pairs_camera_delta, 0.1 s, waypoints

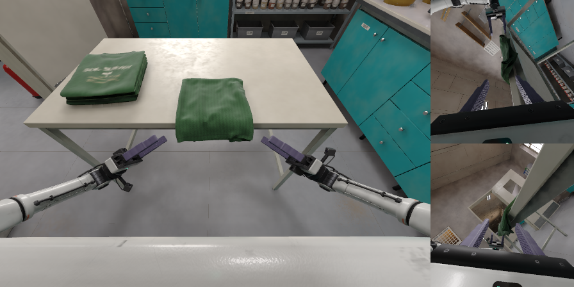R 189 -11 551, -83 -55 0, 1 -1 100, 76. L -201 -14 551, 84 -54 -2, 2 -2 100, 76. Base. Head 0 55. Camera 1225, 0 -58 -82

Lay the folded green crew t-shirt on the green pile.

R: position x=-4 y=-4 z=+10 rotation rx=+9.1 ry=+0.2 rz=-1.4 | L: position x=+5 y=-4 z=+11 rotation rx=+9.1 ry=-0.2 rz=+1.3 | base forward=+0 left=+0 turn_left=+0.0 | head pan=-0.1 tilt=-0.6
